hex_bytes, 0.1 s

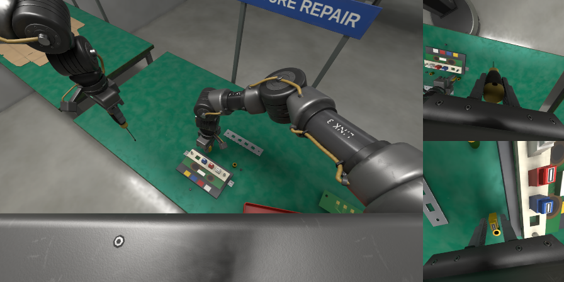R -12 720 382, 0 100 0, -58 0 -82, 30. L -301 454 354, 0 100 -1, -80 0 60, 32. Base. Head 0 60. Camera 1528, 0 87 50, 100 0 0

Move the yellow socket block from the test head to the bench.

7FF8007CF800800800BA3800800800800800800FFF800800800800800
